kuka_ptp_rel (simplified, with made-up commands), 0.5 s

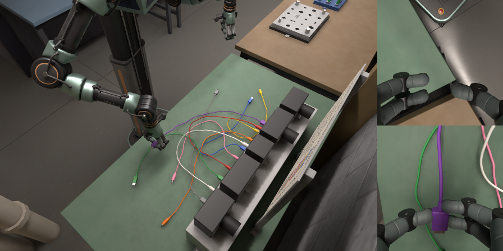R joints -38 44 113 33 -68 28, 240 -404 63, 4 -4 -100, 98 -18 4, 11, tips 0 -16 129, 12 10 129, -12 15 131. L joints -14 15 125 15 -110 -41, 331 280 172, 0 0 -100, -64 77 0, 26, tips 0 22 130, 12 -21 130, -12 -21 130. Torso joints 882. Base. Camera 581 -833 954, -23 52 -82, 93 38 -2

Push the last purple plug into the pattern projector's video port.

R: PTP_REL {A1 21.41, A2 -20.77, A3 -0.87, A4 -12.52, A5 -23.30, A6 -38.54}
R: GRIP(0.0)
L: PTP_REL {A1 0.04, A2 -0.05, A3 -0.06, A4 -0.05, A5 0.00, A6 -0.04}
L: GRIP(26.1)
